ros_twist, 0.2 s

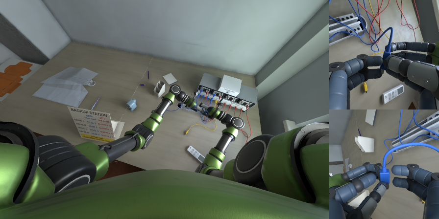R 475 -255 961, 60 52 -61, -25 -60 -76, 25, tips 0 -22 129, 12 20 130, -12 21 131. L 463 -248 952, -10 -67 -74, -68 -50 54, 4, tips 0 11 129, 12 -11 130, -12 -10 130. Base. Head 0 62. Camera 98 -2 1655, 47 0 -88, 0 -100 0

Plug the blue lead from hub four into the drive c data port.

right_twist: {linear: {x: 0.002, y: -0.002, z: -0.005}, angular: {x: 0.00, y: 0.00, z: 0.00}}
right_gripper: {position: 0.025}
right_thumb: {thumb_x: 0.000, thumb_y: 0.000, thumb_z: 0.000}
right_index: {index_x: 0.000, index_y: 0.000, index_z: 0.000}
right_middle: {middle_x: 0.000, middle_y: 0.000, middle_z: 0.000}
left_twist: {linear: {x: 0.000, y: 0.000, z: 0.000}, angular: {x: 0.00, y: 0.00, z: 0.00}}
left_gripper: {position: 0.000}
left_thumb: {thumb_x: 0.000, thumb_y: 0.000, thumb_z: 0.000}
left_index: {index_x: 0.000, index_y: 0.000, index_z: 0.000}
left_middle: {middle_x: 0.000, middle_y: 0.000, middle_z: 0.000}
cmd_vel: {linear: {x: 0.000, y: 0.000}, angular: {z: 0.00}}
head: {pan: 0.00, tilt: 0.00}
